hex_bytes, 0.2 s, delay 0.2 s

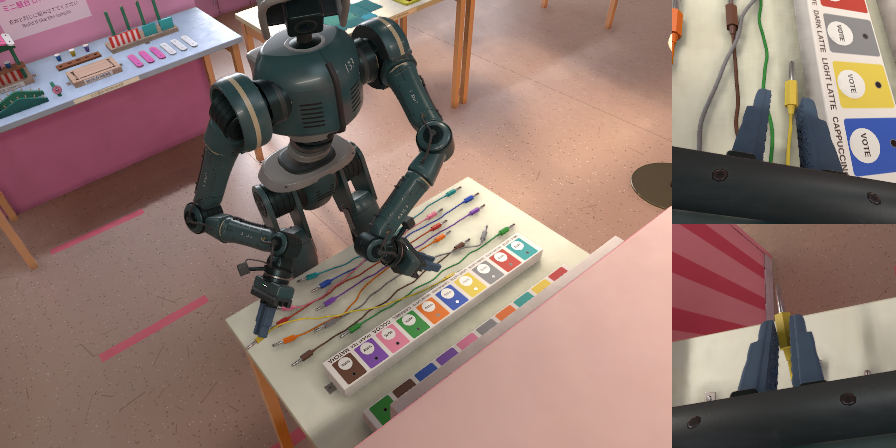R -271 1038 753, -33 66 -68, -64 37 68, 11. L 153 1056 947, 75 61 24, 37 -9 -93, 23. Base. Camera 1119, -6 68 73, 100 9 0

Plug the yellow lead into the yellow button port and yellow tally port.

80B807801800800800FED7F580580A800800800CAC800800800
